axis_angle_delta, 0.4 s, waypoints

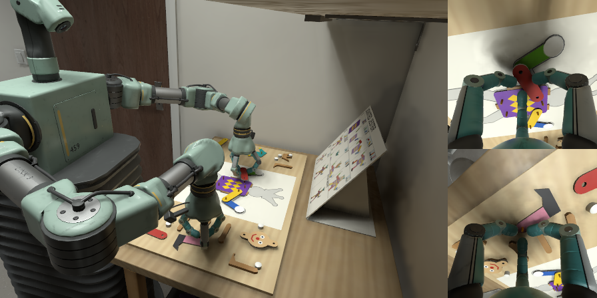R 483 -92 26, 0 0 -100, -37 93 0, 17, tips 0 -17 132, 14 8 132, -14 8 132. L 521 264 28, 5 1 -100, 97 25 5, 27, tips 0 26 133, 15 -10 132, -17 -10 132. Base. Camera 639 -608 547, -19 88 -44, 97 23 4

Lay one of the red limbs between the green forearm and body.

right position: 0.0 0.0 -1.2; rotation: 0.25 -0.92 -0.30 0.1; gripper: 1.8; thumb: 0.0 0.0 0.0; index: 0.0 0.0 0.0; middle: 0.0 0.0 0.0
left position: 0.0 0.0 -0.7; gripper: 1.2; thumb: 0.0 -0.5 -0.3; index: 0.0 0.5 -0.1; middle: -0.1 0.2 0.0
base: 0.0 0.0 0.0
